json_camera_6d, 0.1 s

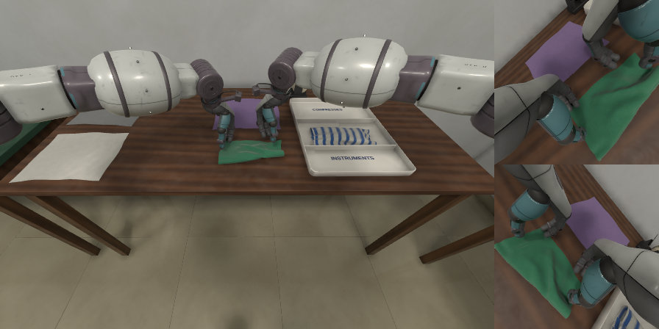R 83 -112 718, 15 86 48, -35 -41 84, 43, tips 22 27 153, 30 90 154, 6 91 154. L -85 -91 733, -5 89 46, -21 44 -87, 50, tips 21 -23 153, 30 -93 155, 6 -93 155. Base. Head 0 49. Camera 1322, 0 -66 -75
{"right": {"position": [0.083, -0.112, 0.718], "rotation": [-0.925, 0.297, -0.238, -0.348, -0.409, 0.843], "gripper": 0.043, "thumb": [0.022, 0.027, 0.153], "index": [0.030, 0.090, 0.154], "middle": [0.006, 0.091, 0.154]}, "left": {"position": [-0.085, -0.091, 0.733], "rotation": [0.977, 0.140, -0.160, -0.207, 0.443, -0.872], "gripper": 0.050, "thumb": [0.021, -0.023, 0.153], "index": [0.030, -0.093, 0.155], "middle": [0.006, -0.093, 0.155]}, "base": [0.000, 0.000, 0.000], "head": [0.003, 0.849]}

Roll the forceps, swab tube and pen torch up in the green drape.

{"right": {"position": [0.072, -0.115, 0.727], "rotation": [-0.872, 0.374, -0.316, -0.454, -0.375, 0.808], "gripper": 0.038, "thumb": [0.022, 0.030, 0.153], "index": [0.030, 0.086, 0.154], "middle": [0.006, 0.087, 0.154]}, "left": {"position": [-0.086, -0.089, 0.735], "rotation": [0.977, 0.141, -0.158, -0.205, 0.438, -0.875], "gripper": 0.052, "thumb": [0.021, -0.023, 0.153], "index": [0.030, -0.098, 0.155], "middle": [0.006, -0.094, 0.155]}, "base": [0.000, 0.000, 0.000], "head": [0.004, 0.848]}
